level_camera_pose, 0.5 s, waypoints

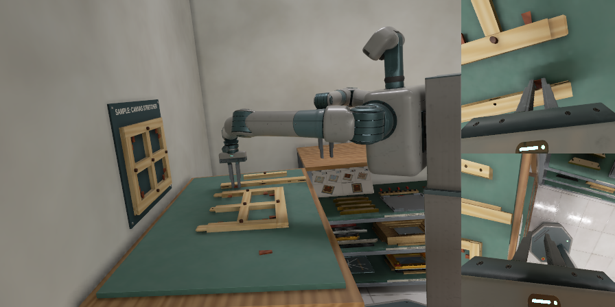R 420 340 1574, -1 100 0, 100 1 -3, 33. L -25 442 1601, 0 100 -2, -98 0 22, 19. Base. Camera 1314, -2 17 98, 99 12 0
R605585644499600500600501497033 L494611650500600498402500522019 B500500500

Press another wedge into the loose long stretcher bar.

R605585644499600500600501496033 L494611650501600500403501523033 B500500499
